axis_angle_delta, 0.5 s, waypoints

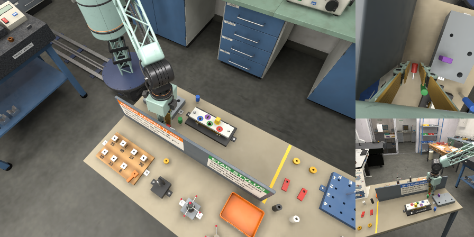R 218 -1037 31, -5 -4 -100, 66 75 -7, 34. Base. Camera 204 -1533 930, 7 49 -87, 96 -26 -6

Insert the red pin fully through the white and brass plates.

position: 0.0 0.0 0.2; rotation: -0.47 -0.72 0.52 1.0; gripper: 1.1
base: 0.0 0.0 0.0
